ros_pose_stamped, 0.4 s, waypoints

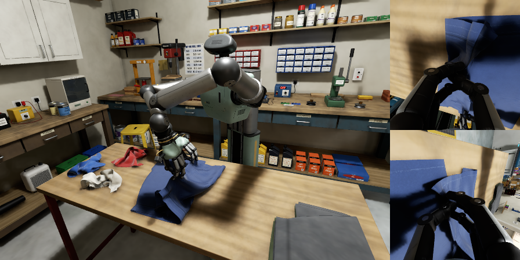R 344 86 901, -38 60 -70, -38 59 71, 0, tips 0 -7 145, 23 -7 144, 0 9 149, -23 -6 144. L 541 264 978, -13 20 -97, 51 -82 -24, 0, tips 0 -5 140, 23 8 141, 0 -17 150, -23 9 140. Base. Camera 850 921 1463, -49 -79 -37, -84 55 -5
right_pose: {position: {x: 0.3444, y: 0.0861, z: 0.9011}, orientation: {x: 0.260, y: -0.886, z: -0.370, w: 0.107}}
right_gripper: {position: 0.0000}
right_thumb: {thumb_x: 0.0000, thumb_y: -0.0073, thumb_z: 0.1451}
right_index: {index_x: 0.0230, index_y: -0.0067, index_z: 0.1437}
right_middle: {middle_x: 0.0000, middle_y: 0.0085, middle_z: 0.1487}
right_ring: {ring_x: -0.0230, ring_y: -0.0059, ring_z: 0.1439}
left_pose: {position: {x: 0.5411, y: 0.2641, z: 0.9778}, orientation: {x: -0.954, y: -0.274, z: 0.034, w: 0.115}}
left_gripper: {position: 0.0000}
left_thumb: {thumb_x: 0.0000, thumb_y: -0.0045, thumb_z: 0.1398}
left_index: {index_x: 0.0230, index_y: 0.0085, index_z: 0.1405}
left_middle: {middle_x: 0.0000, middle_y: -0.0174, middle_z: 0.1496}
left_ring: {ring_x: -0.0230, ring_y: 0.0086, ring_z: 0.1402}
base: {forward: 0.0000, left: 0.0000, turn_left: 0.000}

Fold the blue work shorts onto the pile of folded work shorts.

right_pose: {position: {x: 0.3554, y: 0.0599, z: 0.9202}, orientation: {x: 0.260, y: -0.886, z: -0.370, w: 0.107}}
right_gripper: {position: 0.0001}
right_thumb: {thumb_x: 0.0000, thumb_y: 0.0059, thumb_z: 0.1383}
right_index: {index_x: 0.0230, index_y: -0.0062, index_z: 0.1436}
right_middle: {middle_x: 0.0000, middle_y: -0.0049, middle_z: 0.1434}
right_ring: {ring_x: -0.0230, ring_y: -0.0060, ring_z: 0.1437}
left_pose: {position: {x: 0.5542, y: 0.2372, z: 0.9667}, orientation: {x: -0.956, y: -0.274, z: 0.028, w: 0.103}}
left_thumb: {thumb_x: 0.0000, thumb_y: -0.0192, thumb_z: 0.1297}
left_index: {index_x: 0.0230, index_y: 0.0092, index_z: 0.1401}
left_middle: {middle_x: 0.0000, middle_y: 0.0097, middle_z: 0.1386}
left_ring: {ring_x: -0.0230, ring_y: 0.0089, ring_z: 0.1400}
